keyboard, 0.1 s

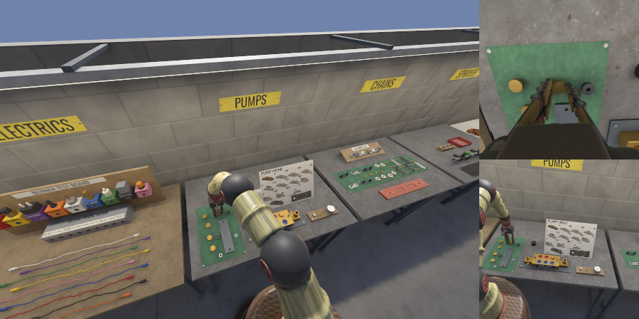R -142 1028 541, 1 100 0, 96 -1 29, 30. Base. Camera 1057, 0 69 72, 100 0 0

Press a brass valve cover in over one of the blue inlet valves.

> x30
